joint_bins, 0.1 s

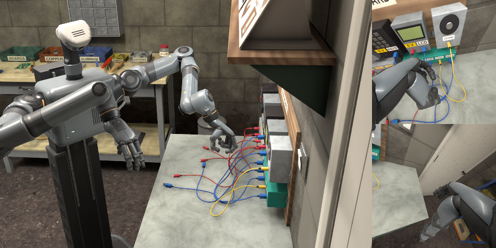R joints 80 58 -49 113 -113 95 -114, 503 -51 340, 0 0 -100, 100 0 0, 96, tips 17 -13 122, 29 106 123, 6 107 125, -18 107 121. L joints 40 102 -49 131 63 -64 122, 539 340 217, 20 -38 -90, -51 -83 24, 9, tips 17 -29 107, 26 -64 109, 6 -44 75, -13 -40 67. Torso joints 706. Base. Camera 1465 -592 1002, -69 57 -45, 64 77 -3

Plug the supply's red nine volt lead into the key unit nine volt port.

128 128 128 128 128 128 128 255 128 128 128 128 128 128 128 128 128 128 128 128 128 128 128 128 128 128 128 24 128 128 128 128 128 128 128 128 128 128 128 128 128 128 128 137
